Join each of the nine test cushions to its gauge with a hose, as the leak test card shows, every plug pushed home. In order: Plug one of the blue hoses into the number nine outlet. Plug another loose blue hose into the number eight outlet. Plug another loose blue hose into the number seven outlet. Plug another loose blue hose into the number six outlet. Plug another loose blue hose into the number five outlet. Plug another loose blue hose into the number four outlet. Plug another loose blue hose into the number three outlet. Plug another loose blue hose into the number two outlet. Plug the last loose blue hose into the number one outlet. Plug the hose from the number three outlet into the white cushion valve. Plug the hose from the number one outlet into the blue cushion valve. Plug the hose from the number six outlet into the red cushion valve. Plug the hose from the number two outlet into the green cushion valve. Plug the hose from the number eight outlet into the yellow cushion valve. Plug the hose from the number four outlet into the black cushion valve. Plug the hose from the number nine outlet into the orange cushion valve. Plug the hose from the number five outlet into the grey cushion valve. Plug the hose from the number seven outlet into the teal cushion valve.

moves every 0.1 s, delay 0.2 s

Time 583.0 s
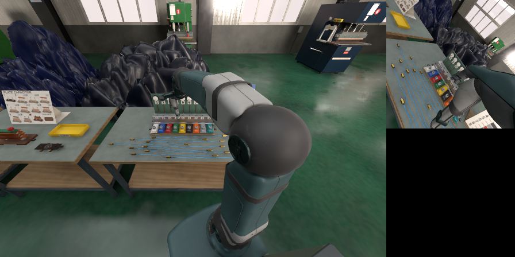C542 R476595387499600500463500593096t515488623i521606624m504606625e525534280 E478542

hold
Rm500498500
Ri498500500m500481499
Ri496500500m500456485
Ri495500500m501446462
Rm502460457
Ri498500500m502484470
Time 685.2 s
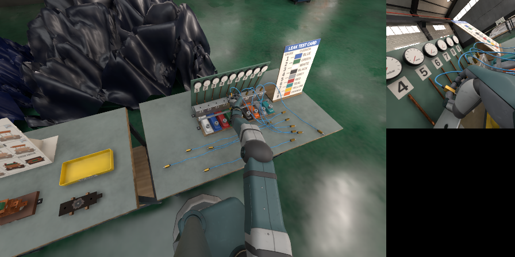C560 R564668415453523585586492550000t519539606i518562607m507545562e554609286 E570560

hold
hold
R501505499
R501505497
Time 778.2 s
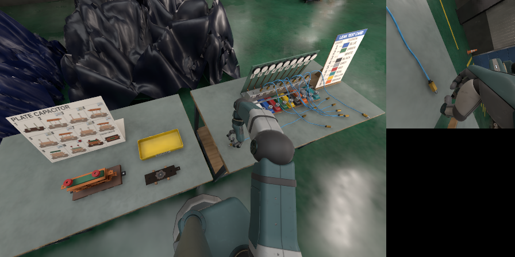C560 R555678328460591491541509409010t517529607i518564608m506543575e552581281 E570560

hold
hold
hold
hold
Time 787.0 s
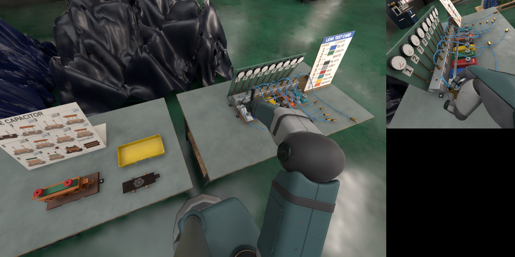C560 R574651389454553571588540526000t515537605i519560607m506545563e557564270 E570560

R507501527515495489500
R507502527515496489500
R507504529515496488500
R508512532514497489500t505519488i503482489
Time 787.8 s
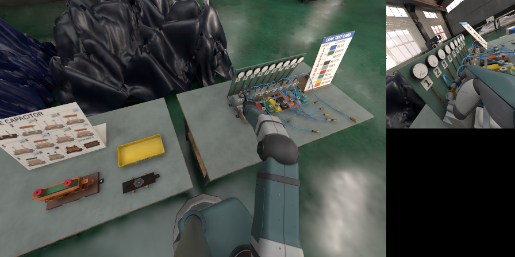C560 R579658414458538583589501545000t517538605i518560607m506545563e560594283 E570560

R502508504501500500500
Rt503516490i504483490
Rt502513493i503487493m500500499
Rt501509496i502491495m500500498
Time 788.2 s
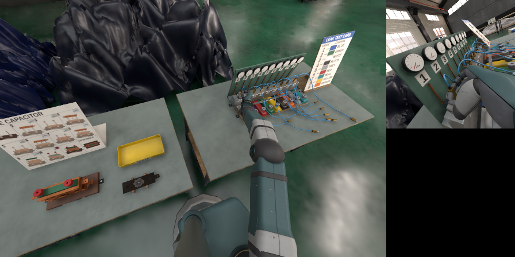C560 R580662417458537583589500545000t518538605i518560607m506545563e560603285 E570560

R501500500t501507497i501492496m500500499
hold
Rt501508496m500500501
R500500500
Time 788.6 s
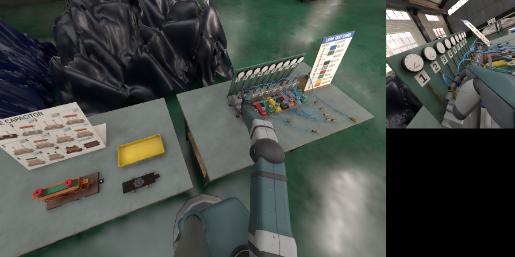C560 R580663417459537583589500545001t518537606i518560607m506545561e560603285 E570560

R500501500501500500500
R500505500503500498500
R501508500504499497500
R501509499
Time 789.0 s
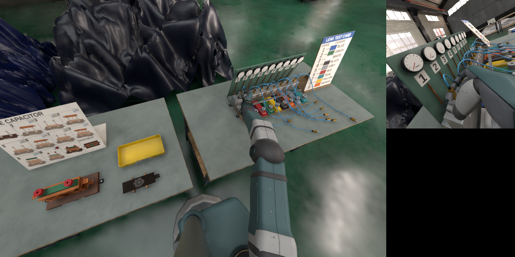C560 R581663417459536584589498545001t517537606i518560607m506545562e560605285 E570560

R500507499501500499500
R500505499
R500505500
Rt501510495i502491496
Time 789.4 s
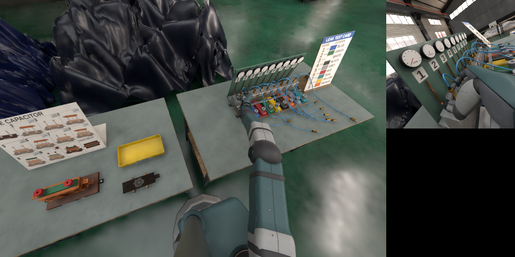C560 R581666417459535584589495545001t517537606i518561607m506545562e560608285 E570560

Rt501512493i502489494
Rt501514492i502487493
Rt502515491i503485492
R500503500500500499500t503518489i504483490
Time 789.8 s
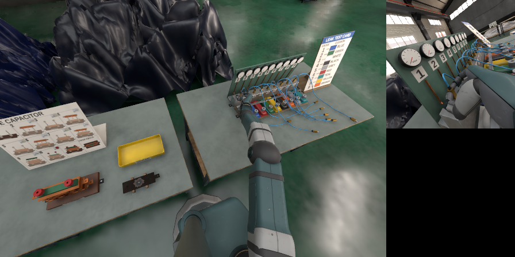C560 R581667417459535584589495545001t518537605i518560607m506545562e560608285 E570560

R499505500502499496500t503519488i504482489
R499508499503499493500
R499511499503499494500t502518489
R499514499502499496500
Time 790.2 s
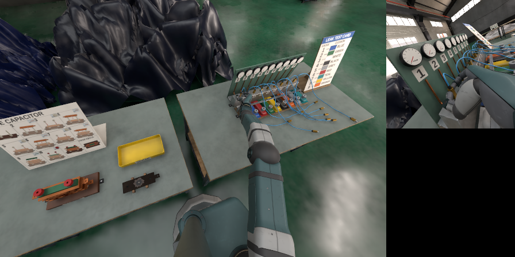C560 R581667418460535585588489546000t519538605i518561607m506545562e561610285 E570560

R499514500501499497500
R499516499501500497500
R500515499
hold
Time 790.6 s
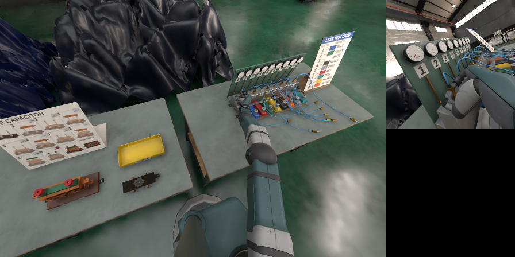C560 R581669418461534586587482546000t521539604i518561607m506545562e561615286 E570560

hold
R500509500499500501500
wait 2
R500504500
R499500500t499513493i503486492
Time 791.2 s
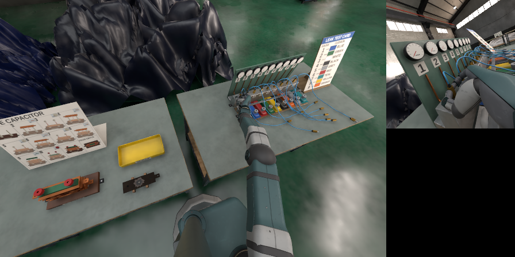C560 R581670418462534586587482546000t521539604i518561607m506545562e561615286 E570560

R499500500t500504498i501495498
Rt500499500i499500500
Rt500497500i499503500
Rt500496500i499504500
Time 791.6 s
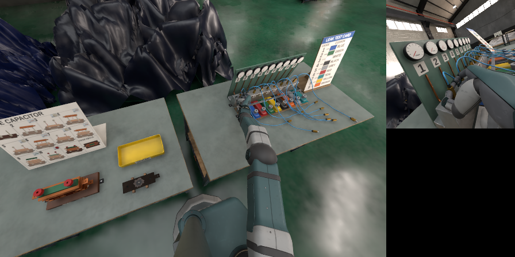C560 R581670417461535586587483546001t521538605i519561607m506545562e560614285 E570560

R500500500
hold
Rt498496501m500499505
Rt497495502m500499506
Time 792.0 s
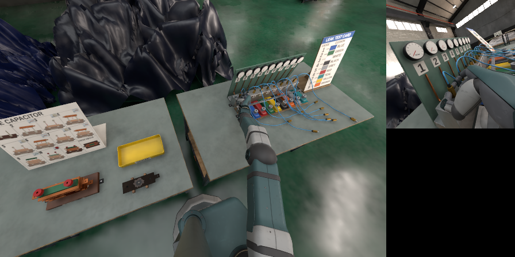C560 R580670417461534586587483546007t521534605i517565608m506545562e560614285 E570560

Rm500500506
R501499498t498497501m500500506
R506495487500501500500m500499505
R512489474500502500500
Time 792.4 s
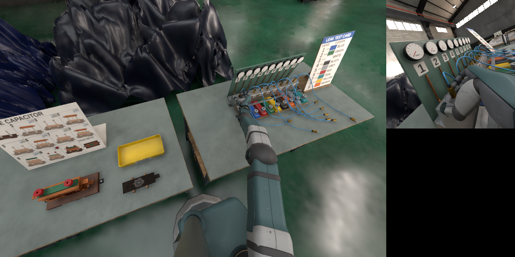C560 R581670417461534586587483546011t519529606i517566608m506544570e560613285 E570560

R516477466499503498500
R518469464497503496500t500501500m500500502
R522471467493502491500t500503499i500497499m500500501
R525479471490501487500t500501500i500499500m500500501
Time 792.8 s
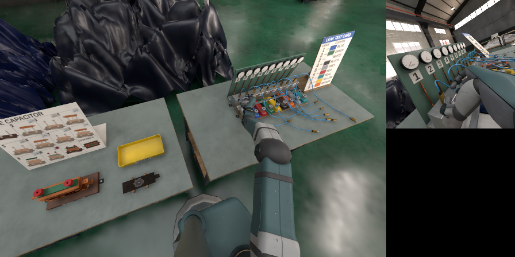C560 R587662405466537587588481543011t518528606i517566608m506543573e564593282 E570560

R526486475488500485500t500503499i500497499m500500499
R525490477487500485500t500499500i500500501m500500501
R525492477486499485500
R526493477486499485500
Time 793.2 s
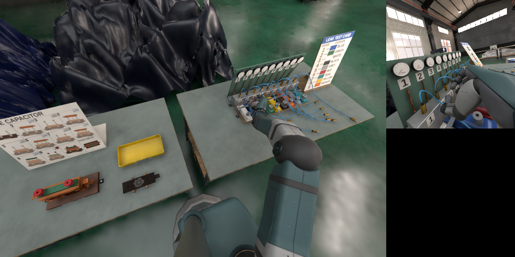C560 R598656393476555580584471546008t518531606i518564607m506543573e567578276 E570560

R526494477486498486500
R526495477486498486500
R527495478486497486500
R527496477486497487500
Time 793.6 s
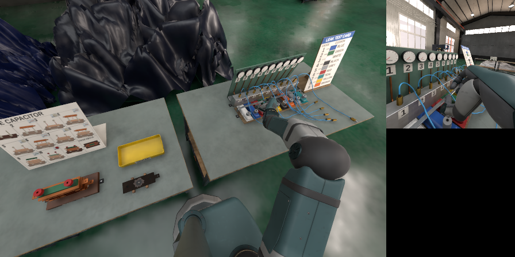C560 R609654383488574566576464554010t518529606i518564608m506543574e570570270 E570560

R527497477486497487500
R527498477485496488500
R527499477485495488500
R528499477485495488500
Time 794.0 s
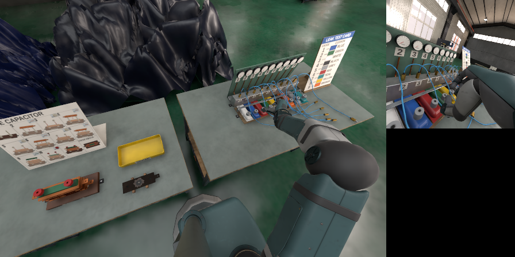C560 R620653374500587550566463565010t518529606i518564608m506543574e573565265 E570560

R528500476485494489500
R529499476485494489500
R528500476484493490500
R528500476484493490500
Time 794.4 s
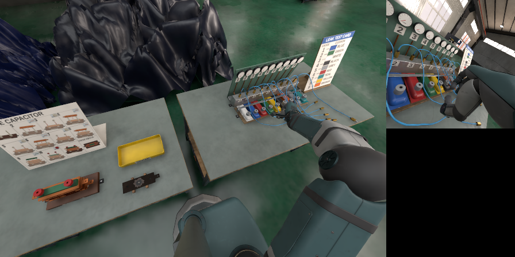C560 R632654363512594531554468578010t518529606i518564608m506543574e577562261 E570560

R529502476485493491500
R529504475485492491500
R530506475484491492500
R529507475484491492500
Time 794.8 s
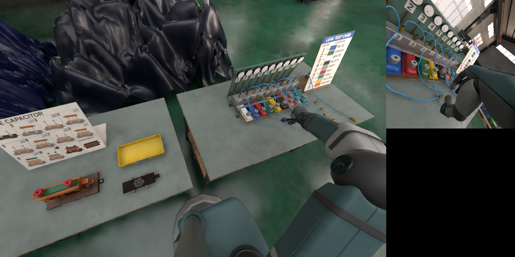C560 R644655353523597511542480589010t518529606i518564608m506543574e581562258 E570560

R530510475485491493500
R530512474485490494500
R531514474484490494500
R529515476485490495500
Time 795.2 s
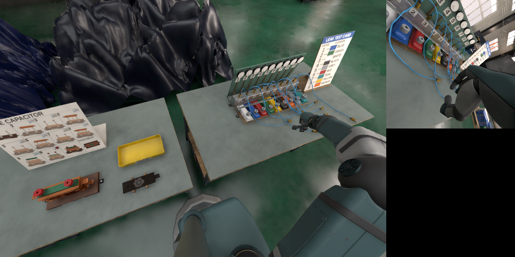C560 R658659340534594492526499597010t518529606i518564608m506543574e586565257 E570560

R518510484491493497500
hold
hold
hold
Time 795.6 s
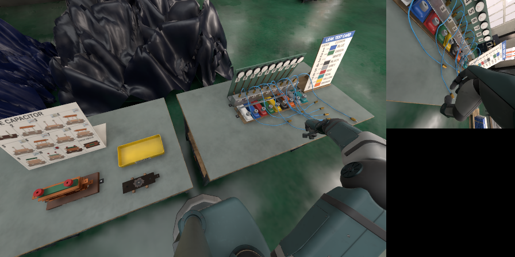C560 R664663335538591484518510598010t518529606i518564608m506543574e590569256 E570560

R501500500
hold
B504500500
B514500500
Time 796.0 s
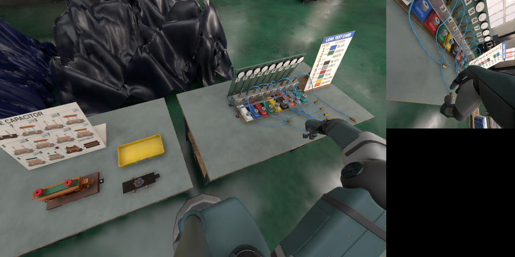C560 R664662335538591484518509598010t518529606i518564608m506543574e591569256 E570560

R501501500 B528500500
B541500500
B552500500
B560500500
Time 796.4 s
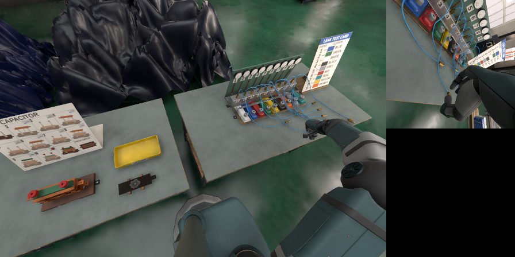C560 R664662335538591484518509598010t518529606i518564608m506543574e591569256 E570560

B563500500
B561500500
B555500501
B546500501
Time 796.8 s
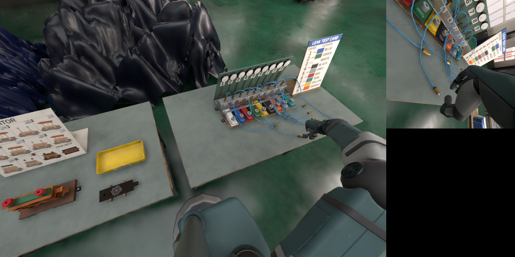C560 R664663335538591484518509598010t518529606i518564608m506543574e590569256 E570560

B533500500
B519500500
hold
hold
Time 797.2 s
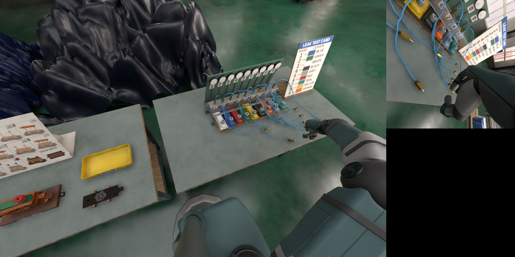C560 R664663335538591484518510598010t518529606i518564608m506543574e590569256 E570560

hold
hold
hold
hold
